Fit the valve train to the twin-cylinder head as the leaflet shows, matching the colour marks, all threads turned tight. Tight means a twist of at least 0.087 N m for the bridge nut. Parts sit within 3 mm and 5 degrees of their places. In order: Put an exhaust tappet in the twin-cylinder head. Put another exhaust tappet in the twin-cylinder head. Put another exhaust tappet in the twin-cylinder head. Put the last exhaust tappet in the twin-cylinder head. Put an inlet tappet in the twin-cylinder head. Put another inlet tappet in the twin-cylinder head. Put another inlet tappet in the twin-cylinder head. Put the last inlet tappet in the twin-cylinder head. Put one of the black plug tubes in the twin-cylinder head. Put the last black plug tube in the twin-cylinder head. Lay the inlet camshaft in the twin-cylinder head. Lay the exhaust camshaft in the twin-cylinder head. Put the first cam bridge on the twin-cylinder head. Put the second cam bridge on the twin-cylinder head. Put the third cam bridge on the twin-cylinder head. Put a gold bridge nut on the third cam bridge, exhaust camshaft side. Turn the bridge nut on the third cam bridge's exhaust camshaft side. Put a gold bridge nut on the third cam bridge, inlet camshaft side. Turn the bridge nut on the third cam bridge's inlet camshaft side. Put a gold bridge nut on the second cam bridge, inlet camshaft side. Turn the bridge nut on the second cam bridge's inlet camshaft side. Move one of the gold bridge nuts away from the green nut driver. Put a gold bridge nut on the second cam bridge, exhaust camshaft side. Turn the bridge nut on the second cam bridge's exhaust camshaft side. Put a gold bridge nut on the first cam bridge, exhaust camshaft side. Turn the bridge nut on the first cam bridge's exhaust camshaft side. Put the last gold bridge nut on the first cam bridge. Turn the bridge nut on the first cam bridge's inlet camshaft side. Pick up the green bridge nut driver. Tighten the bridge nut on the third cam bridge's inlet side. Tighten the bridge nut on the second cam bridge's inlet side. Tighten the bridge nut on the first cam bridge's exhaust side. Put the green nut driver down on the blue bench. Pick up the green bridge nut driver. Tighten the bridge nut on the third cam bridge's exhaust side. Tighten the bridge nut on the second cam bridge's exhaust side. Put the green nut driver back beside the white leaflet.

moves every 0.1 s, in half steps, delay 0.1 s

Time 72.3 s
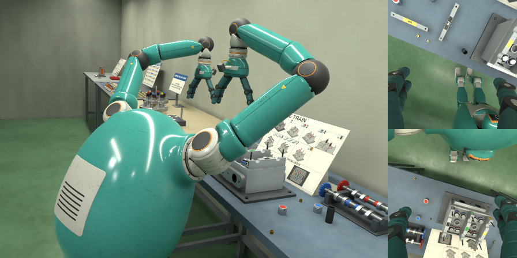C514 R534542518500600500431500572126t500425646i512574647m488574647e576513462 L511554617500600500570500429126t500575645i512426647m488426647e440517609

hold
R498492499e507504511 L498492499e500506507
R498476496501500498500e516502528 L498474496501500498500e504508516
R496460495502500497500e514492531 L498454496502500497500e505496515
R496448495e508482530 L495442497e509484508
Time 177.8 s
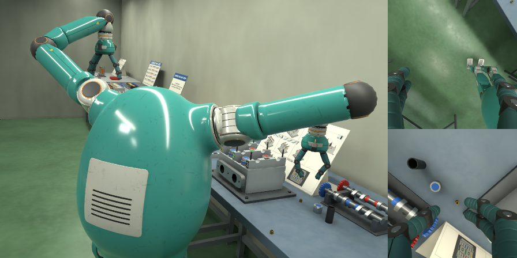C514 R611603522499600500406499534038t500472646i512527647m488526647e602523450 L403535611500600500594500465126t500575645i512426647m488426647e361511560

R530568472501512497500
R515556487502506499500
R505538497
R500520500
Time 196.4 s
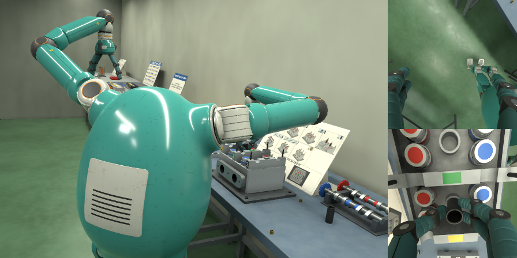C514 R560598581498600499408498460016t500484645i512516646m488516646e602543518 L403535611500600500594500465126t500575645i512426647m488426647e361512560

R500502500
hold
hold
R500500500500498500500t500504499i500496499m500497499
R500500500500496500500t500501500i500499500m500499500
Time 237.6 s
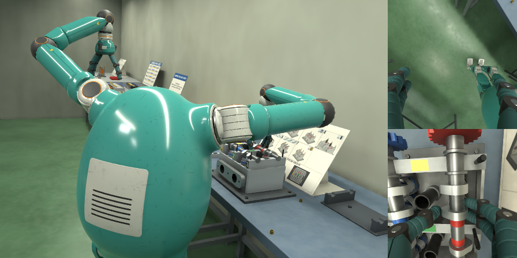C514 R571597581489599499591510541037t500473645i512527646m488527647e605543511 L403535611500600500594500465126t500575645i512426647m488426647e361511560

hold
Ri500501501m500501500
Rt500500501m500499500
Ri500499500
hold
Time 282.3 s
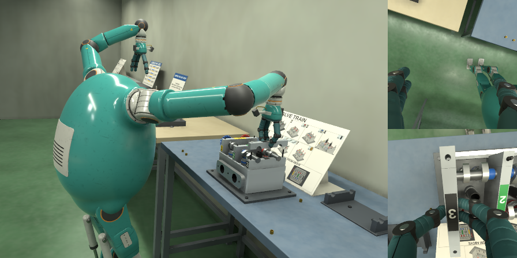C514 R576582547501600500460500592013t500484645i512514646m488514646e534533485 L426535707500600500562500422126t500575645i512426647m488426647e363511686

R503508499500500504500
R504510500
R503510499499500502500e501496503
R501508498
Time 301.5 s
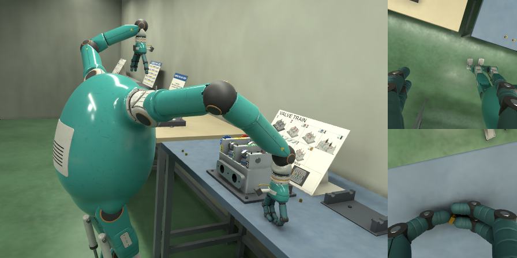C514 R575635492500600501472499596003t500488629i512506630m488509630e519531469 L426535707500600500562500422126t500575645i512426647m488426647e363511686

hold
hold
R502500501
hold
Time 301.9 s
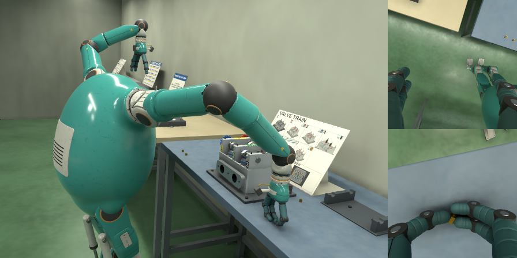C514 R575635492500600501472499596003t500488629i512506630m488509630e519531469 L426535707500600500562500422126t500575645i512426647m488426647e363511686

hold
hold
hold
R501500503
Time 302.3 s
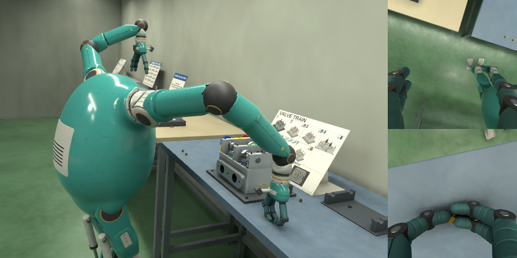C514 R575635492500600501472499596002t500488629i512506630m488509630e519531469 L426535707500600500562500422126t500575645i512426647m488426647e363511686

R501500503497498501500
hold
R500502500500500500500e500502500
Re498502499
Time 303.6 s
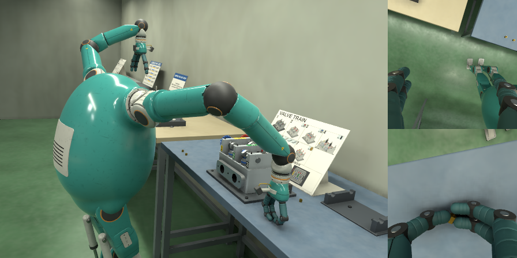C514 R575635493500600500471500596002t500489629i512506630m488509630e520531469 L426535708500600500562500422126t500575645i512426647m488426647e363511686

Re500504500
Re500504500
Re500504500
Re500504500
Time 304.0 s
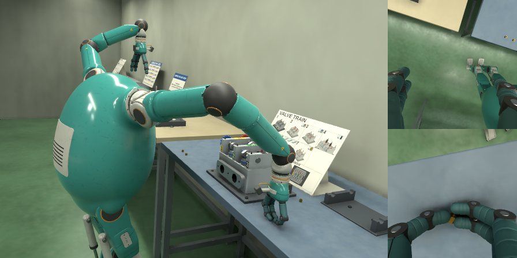C514 R575635493500600500471500596002t500489629i512506630m488509630e520532469 L426535708500600500562500422126t500575645i512426647m488426647e363511686

Re500504500
Re500502500
R501496498e499498502
R501490498e493502497
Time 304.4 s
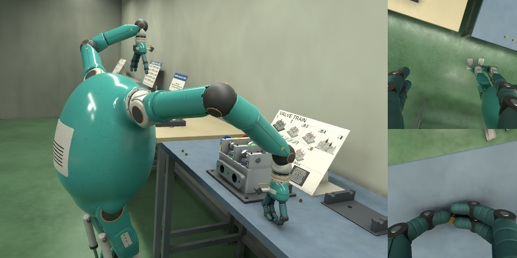C514 R575635493500600500472500596002t500489629i512506630m488509630e519532468 L426535708500600500562500422126t500575645i512426647m488426647e363511686

R500484500e496488505 Le500502500
R502478501503504499500
R505478509508514497500
R513472515514526493500
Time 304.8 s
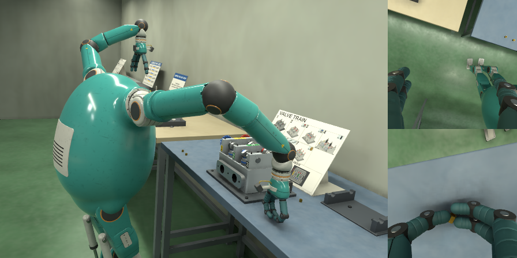C514 R575633493499600501473499596002t500489629i512506630m488509630e519530469 L426536707500600500562500422126t500575645i512426647m488426647e363511686

R513482515522536495500
R515486516529544494500
R518488519534550493500
R518490519537554497500
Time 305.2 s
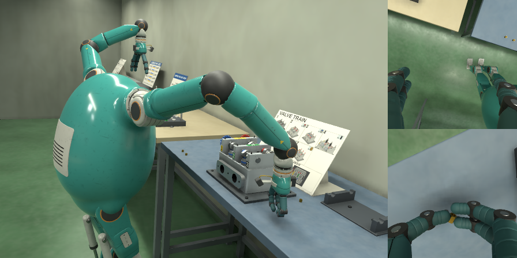C514 R578628496506599516498484599002t500489629i512506630m488509630e517524471 L426535707500600500562500422126t500575645i512426647m488426647e363511686

R518490519539552500500
R518492519542552504500
R518494519543552506500
R517494521544548509500
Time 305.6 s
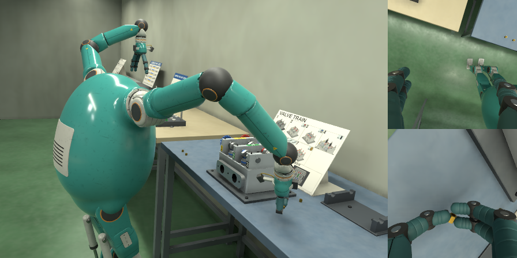C514 R582625501517591539537458583002t500489629i512506630m488509630e516522470 L426535708500600500562500422126t500575645i512426647m488426647e363511686

R519494531553554513500e472562454
R522498539567564522500e466576449
R524502553583574529500
R524502568602582537500 Le498498499
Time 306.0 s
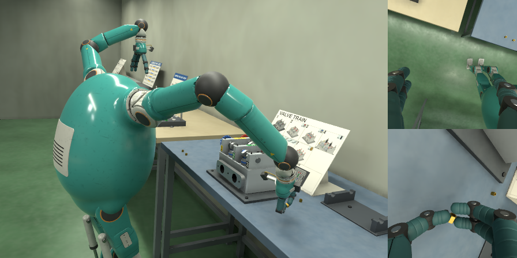C514 R585624500523586546551449570002t500489629i512506630m488509630e514526466 L426535707500600500562500422126t500575645i512426647m488426647e363512686

R528482588620588541500
R527476596631588544500
R524514603636578553500
R532532609634564552500
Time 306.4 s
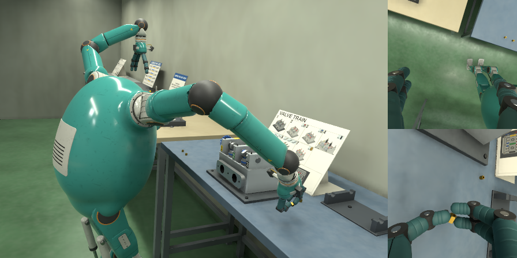C514 R589620500533578553570442541002t500489629i512506630m488509630e508532462 L426535707501600500562500422126t500575645i512426647m488426647e364512685

R538546601621542544500
R539554575597518529500
R539562531
R539570511m500497499
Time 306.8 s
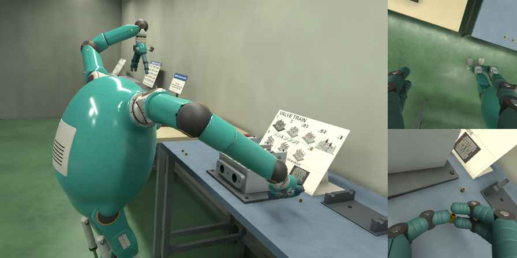C514 R591618515543560567588455484002t500489629i512506630m488509630e503545457 L426535707500600500562500422126t500575645i512426647m488426647e364512685

R539574511
R539578511
hold
hold
R500500500500500500500
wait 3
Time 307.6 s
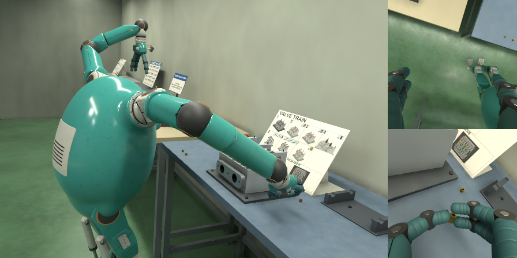C514 R591618515543560567588455484002t500489629i512506630m488509631e503544457 L426535707500600500562500422126t500575645i512426647m488426647e364512685

hold
R502504495497504501500
R508508486495510502500
R513510482492516503500
R517512477489520504500e503486503
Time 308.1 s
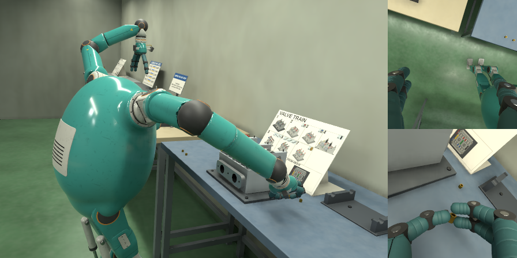C514 R592619513546563563587456480002t500489629i512506630m488509631e504544458 L426535707500600500562500422126t500575645i512426647m488426647e364512685

R519514473488524503500e503488503
R520512472488526501500e506484505
R519510473490526498500e510480507
R518510475493526497500e515476511
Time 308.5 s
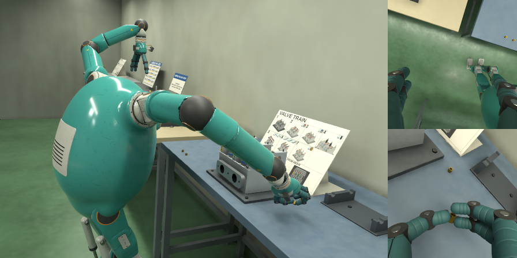C514 R596622507555568548583455468002t500489629i512506630m488509631e505540459 L426535707500600500562500422126t500575645i512426647m488426647e364512686

R516510479495524498500e517478512
R515508481495524498500e521476516
R516502485496522494500e522474519
R511506490497520492500
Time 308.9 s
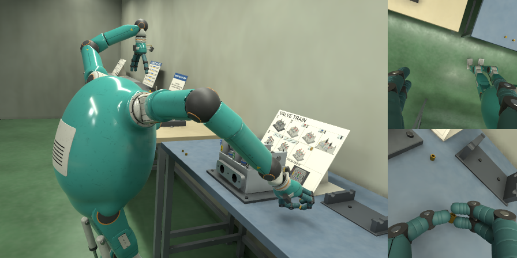C514 R600624502565568535575451456002t500489629i512506630m488509631e508535461 L426535707500600500562500422126t500575645i512426647m488426647e364512685

R511504494500518491500
R510506493503518493500
R508504497504518491500
R504504500507518490500e517498512
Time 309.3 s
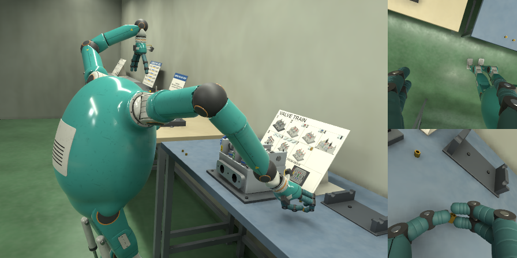C514 R603624500573563526565447445002t500489629i512506630m488509631e512532465 L426535707500600500562500422126t500575645i512426647m488426647e364512685

R502504505509514489500
R499506508509512489500t500502500i500499500m500496498
R498502510511512490500
R495504511514512489500
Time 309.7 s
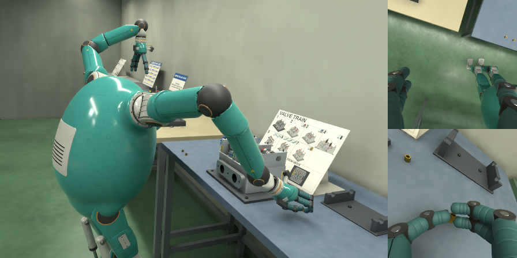C514 R603625502580555522554447435002t500489629i512506630m488509631e516533467 L426535707500600500562500422126t500575645i512426647m488426647e364512686

R492504512516512490500
R491506516518510490500
R489506515518508490500
R487504514517506492500
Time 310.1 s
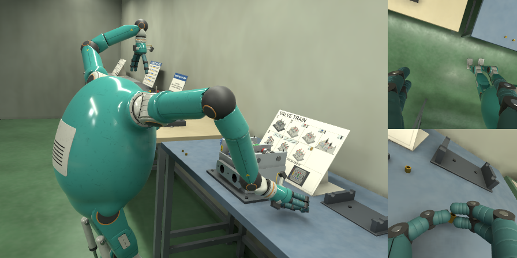C514 R601626504586546521544452424001t500489630i512505630m488509631e519534468 L426535707500600500562500422126t500575645i512426647m488426647e364512685

R489502510513504495500
R492502507511504496500
hold
hold
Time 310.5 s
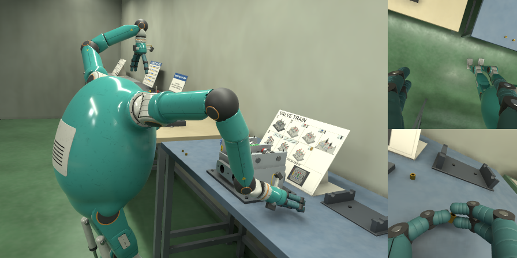C514 R599626507588541522540458419001t500489630i512505630m488509631e521536470 L426535707500600500562500422126t500575645i512426647m488426647e364512686

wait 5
R500502500
R500506500
R498510499
R501510498
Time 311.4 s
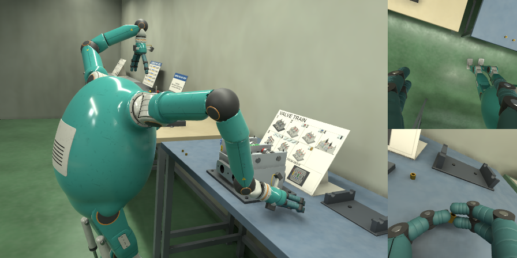C514 R599627507588541522540458419001t500489630i512505630m488509631e522536470 L426535707500600500562500422126t500575645i512426647m488426647e364512686

R500508500
R500508500
R500508500
R500508500
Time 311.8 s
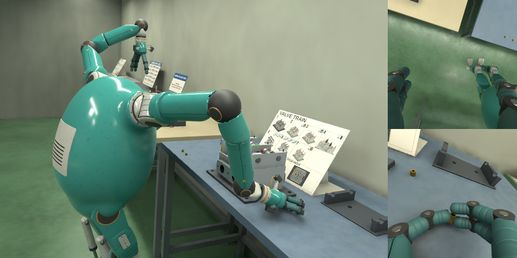C514 R599629506588541522540458419001t500489630i512505630m488509631e523537471 L426535707500600500562500422126t500575645i512426647m488426647e364512686

R500508500
R500508500
R500510500
R500500500
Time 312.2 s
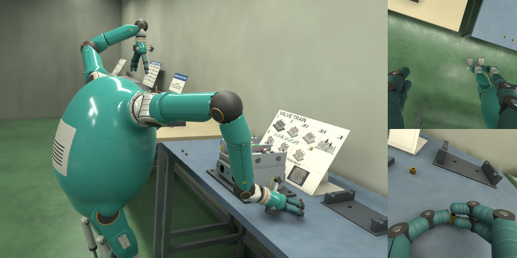C514 R599630507589541523540458419001t500489630i512505630m488509631e525538472 L426535707500600500562500422126t500575645i512426647m488426647e364512685

hold
hold
hold
hold
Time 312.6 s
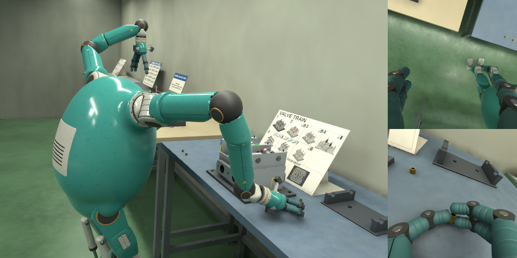C514 R599630506588541522540458419001t500489630i512505630m488509631e524538472 L426535707500600500562500422126t500575645i512426647m488426647e364512686

hold
Rt500501499m500498499
Rt500501500m500500501
Rt500498500i500502500m500502500
Rt500497500i500503500m500503500
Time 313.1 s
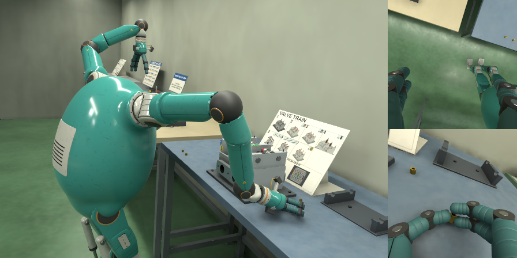C514 R599630507588541522540458419001t500489630i512505630m488509632e524538472 L426535707500600500562500422126t500575645i512426647m488426647e364512686

Rt500495500i500505500m500504499
Rt500491500i500510500m500508499
Rt500490501i500510501
Rt500490501m500505500
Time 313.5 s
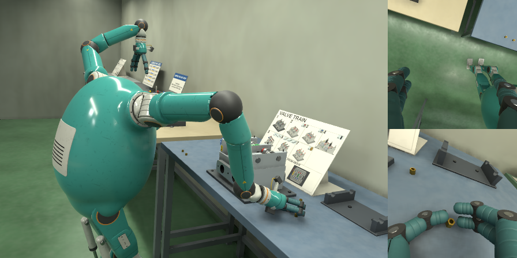C514 R599630506588541522540458418012t500485629i512512630m488515631e524537472 L426535707500600500562500422126t500575645i512426647m488426647e364512685

Rt500492501
Rt500493501
Ri500501500
Rt500494502
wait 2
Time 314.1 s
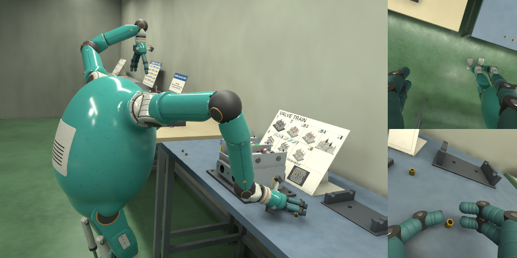C514 R599629506588541522540458418021t500480628i512518630m488518631e524537472 L426535707500600500562500422126t500575645i512426647m488426647e364512685

R497498503t500495503
R497490503
R499480502
R502474501499498497500t500503500
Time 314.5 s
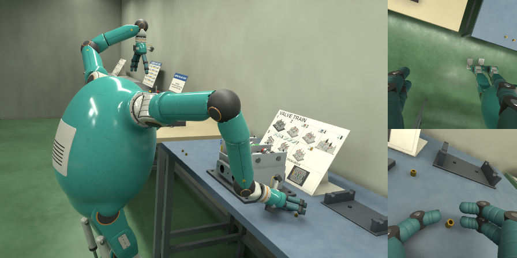C514 R599628507588541522540458419026t500475631i512518630m488518631e523537471 L426535708500600500562500422126t500575645i512426647m488426647e364512686

R500482500496496500500t500505499
R498494499490492502500t500505498
R501498498483486503500
R501496498478480505500t500502499
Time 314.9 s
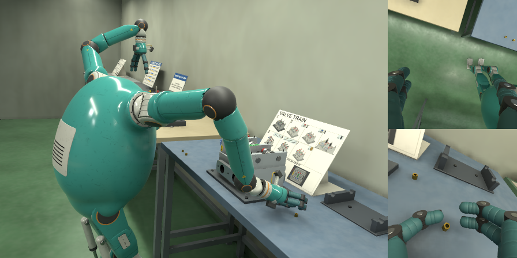C514 R599625507587543524544454423022t500479630i512518630m488518631e519534469 L426535707500600500562500422126t500575645i512426647m488426647e364512685

R499496497473476505500
R497496497471474506500
R499496497468472507500
R499496497468470507500
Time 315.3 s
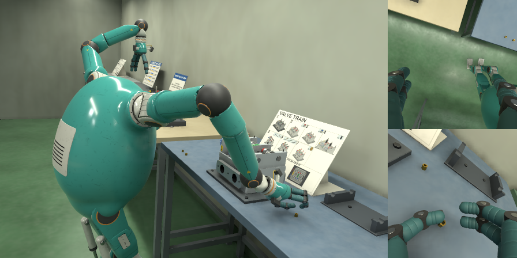C514 R598624506578554530561441447020t500481629i512518630m488518631e514532466 L426535707500600500562500422126t500575645i512426647m488426647e364512685

R498496499469470506500
R498496499469468506500
R498498499469468506500
R501498498467468505500
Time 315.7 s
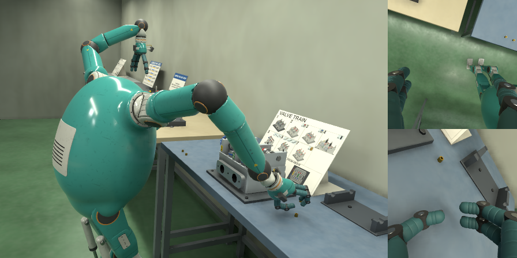C514 R598624506569564534572435475020t500481629i512518630m488518631e512530465 L426535707500600500562500422126t500575645i512426647m488426647e364512686

R501498498469466506500
R500498500468466507500
R500496500468466507500
R498500499468464507500
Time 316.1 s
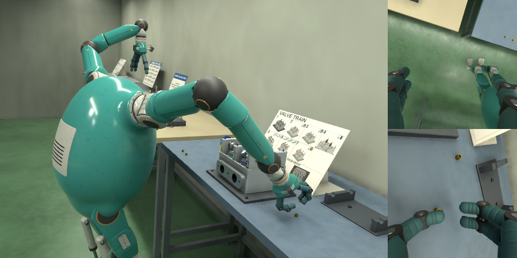C514 R597624506558575533576436510020t500481629i512518630m488518631e513528466 L426535707500600500562500422126t500575645i512426647m488426647e364512686

R502498501471464506500
R500500500471464506500
R500502500472464509500
R500502500471464511500
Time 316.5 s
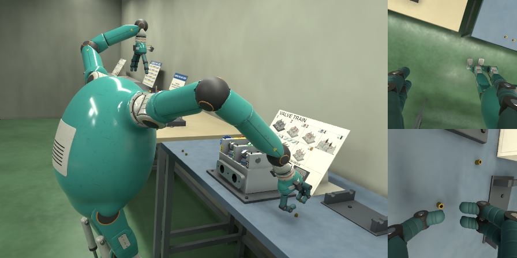C514 R597624505545584529571446545020t500481629i512518630m488518631e514528467 L426535707500600500562500422126t500575645i512426647m488426647e364512686

R500502500474464510500
R500504500474464510500
R499504502475464513500
R500504500476464513500
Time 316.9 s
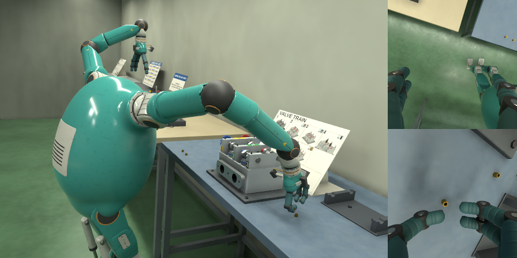C514 R597625505531593521558464573020t500481629i512518630m488518631e518530469 L426535707500600500562500422126t500575645i512426647m488426647e364512686

R500506500476464513500
R500506500478466514500
R500504500480468515500
R501504503480468515500
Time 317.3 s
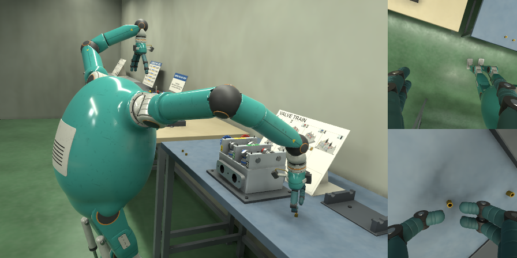C514 R596626505516598511539483591020t500481629i512518630m488518631e524534473 L426535707500600500562500422126t500575645i512426647m488426647e364512686

R499506502484470517500
R500506500486474516500
R500504500490482513500
R500504500494488508500
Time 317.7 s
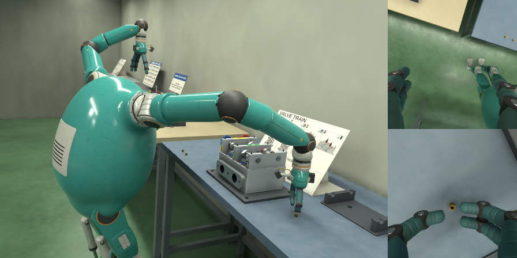C514 R596627505503600502519498598020t500481629i512518630m488518631e530537478 L426535707500600500562500422126t500575645i512426647m488426647e364512686

R500502500497494503500
hold
hold
hold
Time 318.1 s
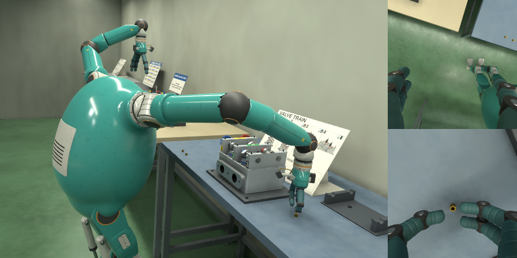C514 R596627505501600499516500599020t500481629i512518630m488518631e531539479 L426535707500600500562500422126t500575645i512426647m488426647e364512686

R503514497 Le492474488
R507528494501502503500
R507528494501504503500
R497536497
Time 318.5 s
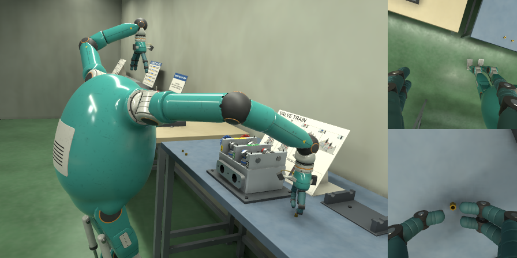C514 R597631504500600500517500599020t500481629i512518630m488518631e532539480 L426535707501600500562500421126t500575645i512426647m488426647e362508683

R502510501501502498500
R500500500
hold
hold
